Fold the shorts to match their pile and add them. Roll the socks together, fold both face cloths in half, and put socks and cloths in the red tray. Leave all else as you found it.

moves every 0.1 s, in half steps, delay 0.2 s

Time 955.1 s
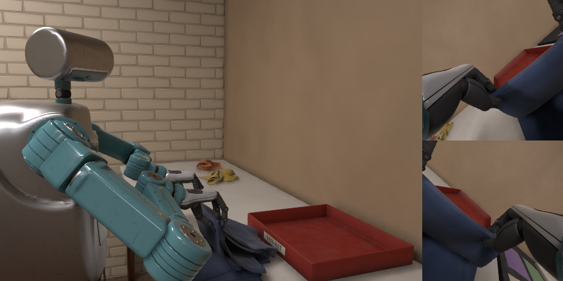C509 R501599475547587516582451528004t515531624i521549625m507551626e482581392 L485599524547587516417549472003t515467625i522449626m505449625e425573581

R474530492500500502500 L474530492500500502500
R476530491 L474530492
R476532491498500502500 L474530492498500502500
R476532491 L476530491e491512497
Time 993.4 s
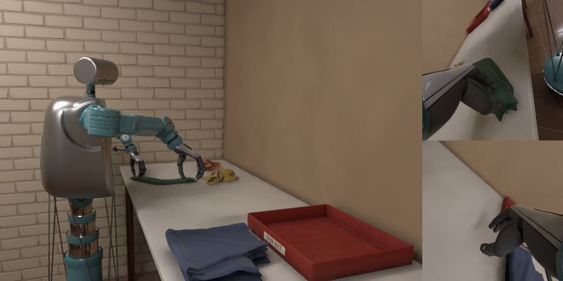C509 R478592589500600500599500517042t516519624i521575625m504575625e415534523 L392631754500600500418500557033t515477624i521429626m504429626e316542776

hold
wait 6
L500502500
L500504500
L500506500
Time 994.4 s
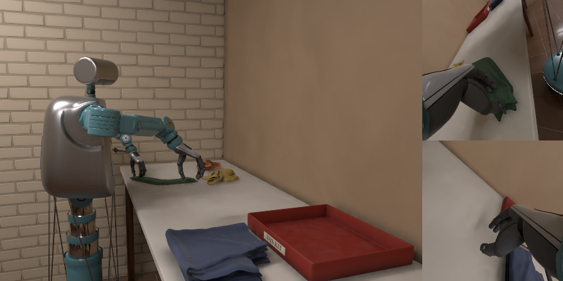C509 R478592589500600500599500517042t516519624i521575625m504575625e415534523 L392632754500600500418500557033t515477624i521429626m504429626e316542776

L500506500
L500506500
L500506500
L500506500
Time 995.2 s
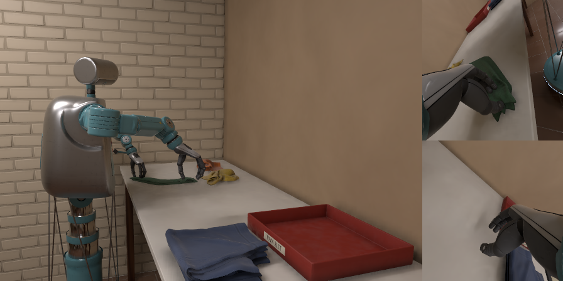C509 R478592589500600500599500517042t516519624i521575625m504575625e415534523 L392634754500600500418500557032t515477624i521430625m504430625e318542777

L498506500i500499500m500499500
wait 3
Lt500495500i500504500m500504500
hold
Li500505500m500504500
Lt500496500i500505500m500504500
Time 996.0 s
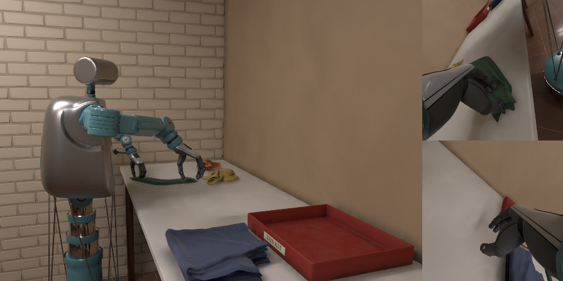C509 R478592589500600500599500517042t516519624i521575625m504575625e415534523 L392634754500600500418500557028t515475624i521432625m504432625e318542777

Lt500496500i500505500m500504500
Lt500496500i500505500m500504500
Lt500496500i500505500m500504501
Lt500496500i500505500m500504501
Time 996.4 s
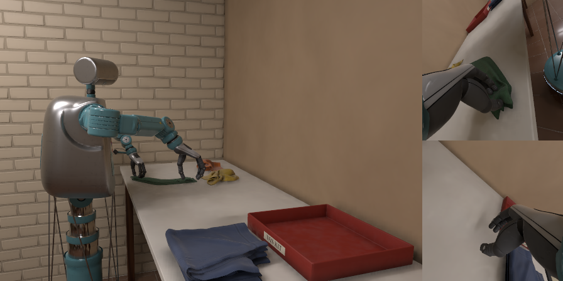C509 R478592589500600500599500517042t516519624i521575625m504575625e415534523 L392634754500600500418500557020t515471624i521436625m504436625e318542777

Lt500495500i500506500m500504500
Lt500495500i500506500m500505500
Lt500495500i500506500m500505500
Lt500494500i500507500m500505500
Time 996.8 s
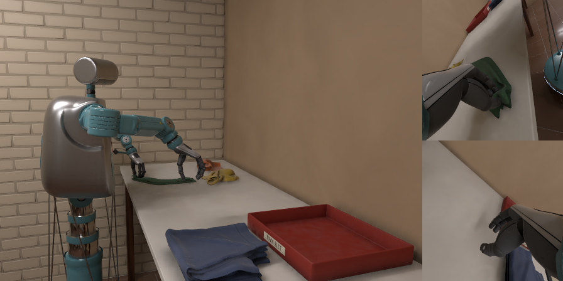C509 R478592589500600500599500517042t516519624i521575625m504575625e415534523 L392634754500600500418500557011t515467625i521441626m504440625e318542777

Lt500494500i500508499m500505500
Lt500493500i500509498m500506500
Lt500491499i500505498m500506499
L498506500t500496499m500506500
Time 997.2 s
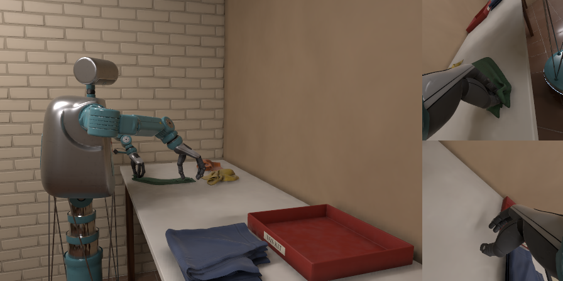C509 R478592589500600500599500517042t516519624i521575625m504575625e415534523 L393633754500600500418500557003t515464626i521446627m504445626e318542777

Lt501493498i500504499m500502499
Lt502481494i499511496m500505497
Lt503470488i498517492m501508495
L498504502t505463483i497522489m501510494
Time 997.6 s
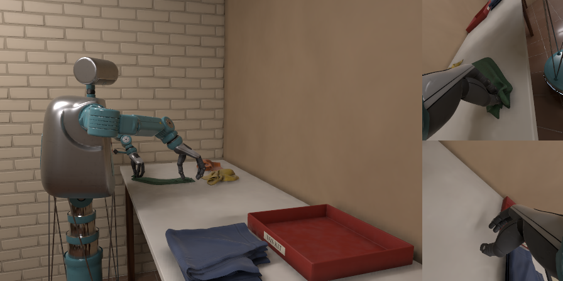C509 R478592589500600500599500517042t516519624i521575625m504575625e415534523 L392634754500600500418500557000t514464626i522450626m504450625e318542777

L498504500
hold
hold
Lm501509495
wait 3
L500506500
hold
hold
L502494498505500509500
L504484497511500519500
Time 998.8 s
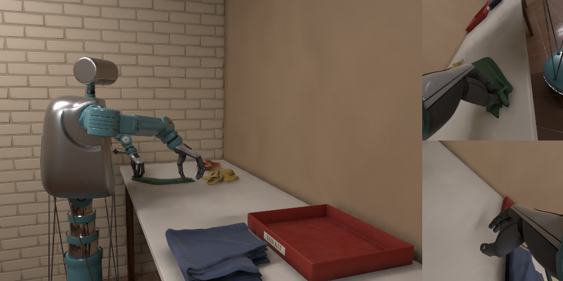C509 R478592589500600500599500517042t516519624i521575625m504575625e415534523 L392634754500600500418500557000t514463626i521450626m505450625e318542777

L508478497516500524500
L508478497518500524500
L510480497518500524500
L507484495516498524500e542498508
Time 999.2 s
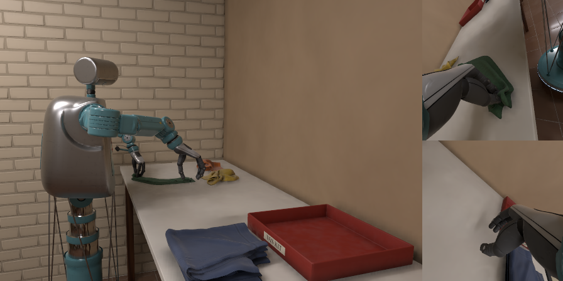C509 R478592589500600500599500517042t516519624i521575625m504575625e415534523 L393630753487599509419484556000t514462626i521450626m505450625e323541778

L509486495516498524500e544504508
L511488492516500524500e554500508
L513488492517500522500e564494507
L513490492517500522500
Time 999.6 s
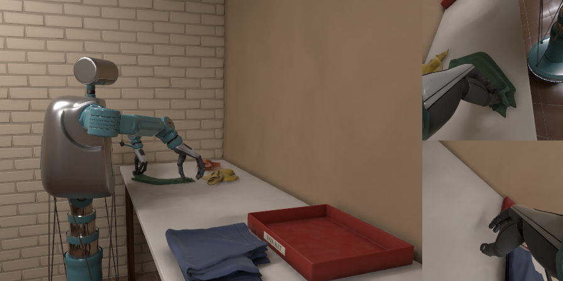C509 R478592589500600500599500517042t516519624i521575625m504575625e415534523 L394626753468592521424461552000t514462626i521450626m505450625e333541780

L513492490516500524500
L515492490516500524500
L515496490516500524500
L515498490516500524500
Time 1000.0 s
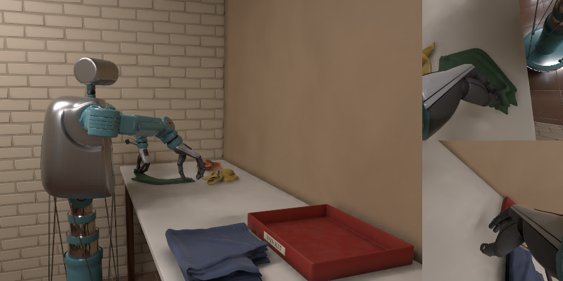C509 R478592589500600500599500517042t516519624i521575625m504575625e415534523 L396624751455584531431445547000t514462626i521450626m505450625e348540780

L515500490515500522500
L516502487515500522500
L516506487516502524500
L517508489516500524500
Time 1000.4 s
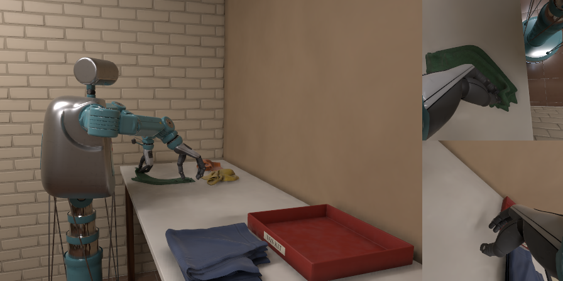C509 R478592589500600500599500517042t516519624i521575625m504575625e415534523 L399623749440569541443427539000t514462626i521450626m505450625e364539777

L519512489515500522500
L518514487515500522500
L518514485515500522500
L520516487516500524500
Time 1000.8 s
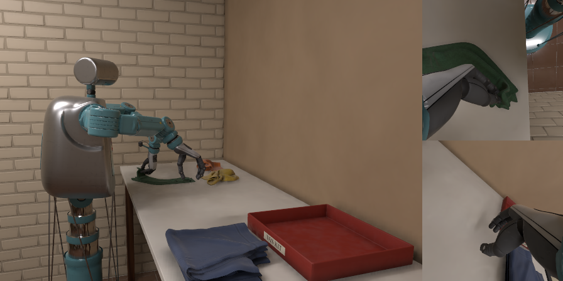C509 R478592589500600500599500517042t516519624i521575625m504575625e415534523 L402625747431554547455416531000t514462626i521450626m505450625e379542770

L520520487516500524500
L520520487515502522500
L513512490510502513500
hold
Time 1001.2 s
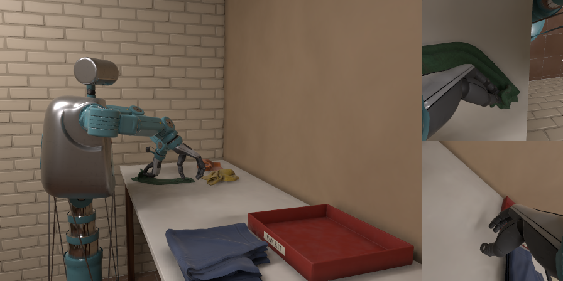C509 R478592589500600500599500517042t516519624i521575625m504575625e415534523 L406628745423535552471406520000t514462626i521450626m505450625e392548760

hold
hold
hold
hold
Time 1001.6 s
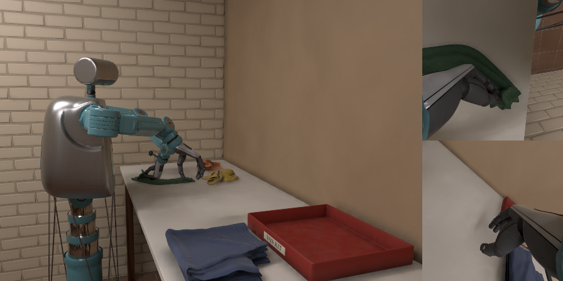C509 R478592589500600500599500517042t516519624i521575625m504575625e415534523 L407628744422531554475405518000t514462626i521450626m505450625e393549758

L500498500t505466484i497521489
L502496500t504475489i498513494m500503497
L502494500t502494496i499497499m500493500
L502494498t501508499i500487501m500488500
L502494498t503511500i503488500m500486501
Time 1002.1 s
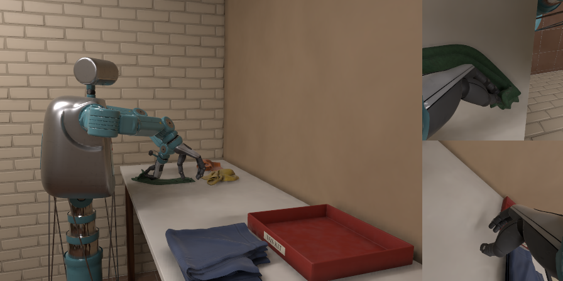C509 R478592589500600500599500517042t516519624i521575625m504575625e415534523 L407628744422531554474405518000t513462625i519449626m504449624e393548758

L502494500t502513500i502486499m500488501
Lt501506500i501494499m499491501
Lt500501500i500498500
hold
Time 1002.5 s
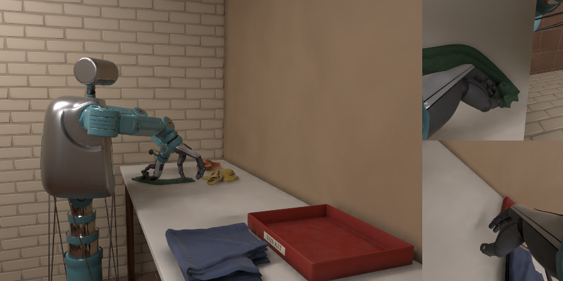C509 R478592589500600500599500517042t516519624i521575625m504575625e415534523 L407626743422531554474405518024t516473624i521434625m504434625e393548759

hold
hold
L517486489497500492500t500506500i500494500m500491500
L531470479492500485500t500512500i500489500m500484499
L524462482487500482500t500516500i500484500m500481499e486466516
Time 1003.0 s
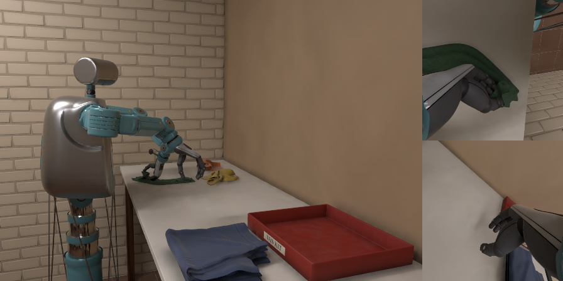C509 R478592589500600500599500517042t516519624i521575625m504575625e415534523 L408626743422532554474405518023t515472624i521434625m504432625e393547759

L507464493485500480500t500516500i500484500m500487500e468464531
L495466505482500476500m500494501e452466542
L491466509482500474500m500499501
L487466510482498474500t500503500
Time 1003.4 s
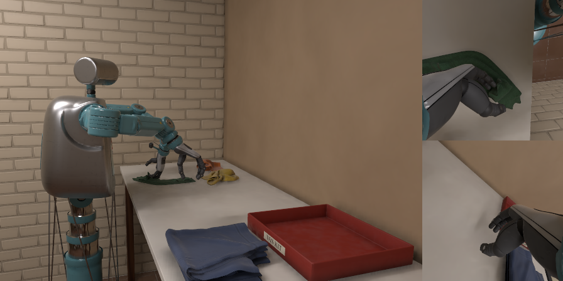C509 R478592589500600500599500517042t516519624i521575625m504575625e415534523 L412619740428548550460412527059t515489625i521416626m504413625e387540765

L483468511482498474500
L482472513482500474500
L480476513482500474500
L480484513480500475500
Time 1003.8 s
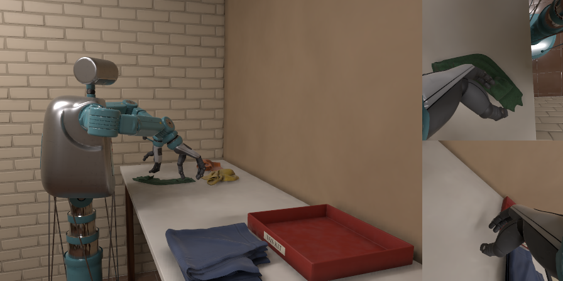C509 R478592589500600500599500517042t516519624i521575625m504575625e415534523 L409613742439568542444426538065t515493625i521413625m504413626e371535774

L480488513482500474500
L478492515482500474500
L478496515482500474500
L476500516482500474500
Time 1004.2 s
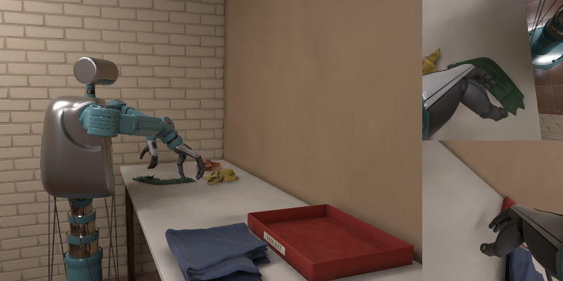C509 R478592589500600500599500517042t516519624i521575625m504575625e415534523 L406610745454583532432444547065t515494625i521413625m504413626e352536780

L476500518482500474500
L474502518482500474500
L472504518480500475500
L472504518480500475500
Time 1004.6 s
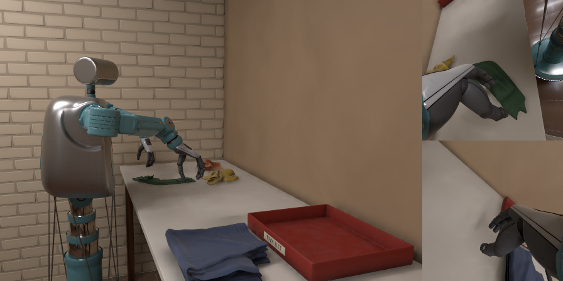C509 R478592589500600500599500517042t516519624i521575625m504575625e415534523 L401610748472594520423465553065t515494625i521413625m504413626e331538780

L471506521482500474500
L469508521482500474500
L471510521484500476500
L482508513489500483500
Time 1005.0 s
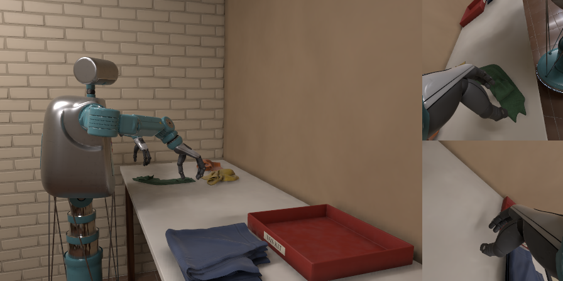C509 R478592589500600500599500517042t516519624i521575625m504575625e415534523 L396611751490599506418489557065t515494625i521413625m504413626e313540775

hold
L502500500500500500500
L502500500
hold
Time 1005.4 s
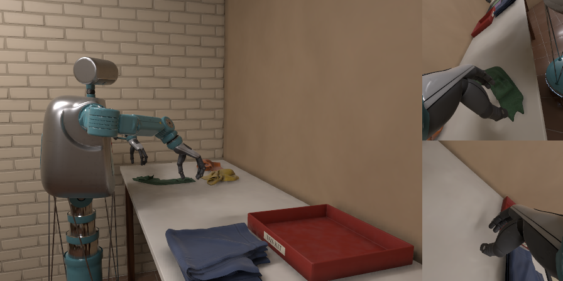C509 R478592589500600500599500517042t516519624i521575625m504575625e415534523 L393613753500600500418500557065t515494625i521413625m504413626e308540773

L500502500t500497500i500503500m500503500
L500512500t500492500i500508500m500508500
L498524500t500488500i500512500m500512500
L498530500t500489500i500512500m500512500
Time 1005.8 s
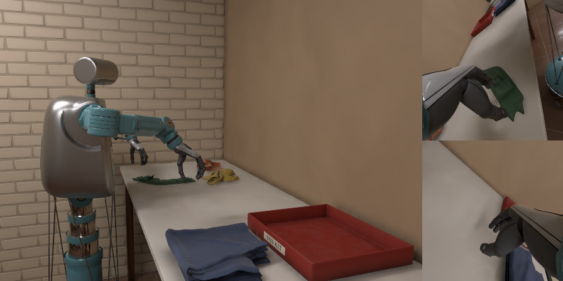C509 R478592589500600500599500517042t516519624i521575625m504575625e415534523 L393614753500600500418500557060t515491625i521417625m504416626e308540773

L498530500t500490500i500507500m500511500
L500530500t500496500i500505500m500506500
L500528500t500497500i500504500m500504500
L500530500t500500499i500501500
